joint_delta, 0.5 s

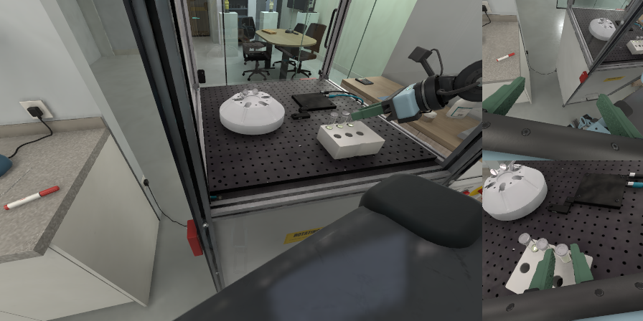R joints 120 115 -87 120 -81 60 -8, 360 -535 1184, 75 17 -63, 22 -98 0, 25. L joints 59 111 25 117 -35 86 10, 196 310 1459, 61 -47 -63, -61 -79 -1, 110. Torso joints 499. Base. Head -29 42. Camera 111 -40 1430, 65 -35 -67, -48 -88 0

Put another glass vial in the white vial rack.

R501490526492509523507499 B500500500
